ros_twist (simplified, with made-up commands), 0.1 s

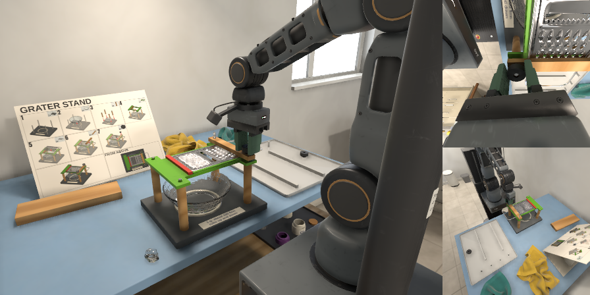R 356 19 1037, 0 0 -100, 99 15 0, 31. Base. Camera -163 477 1305, 76 -55 -36, -59 -81 -2

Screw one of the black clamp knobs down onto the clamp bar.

twist: {linear: {x: -0.001, y: -0.007, z: -0.001}, angular: {x: -0.01, y: -0.01, z: -2.19}}
gripper: {position: 0.000}
cmd_vel: {linear: {x: 0.000, y: 0.000}, angular: {z: 0.00}}
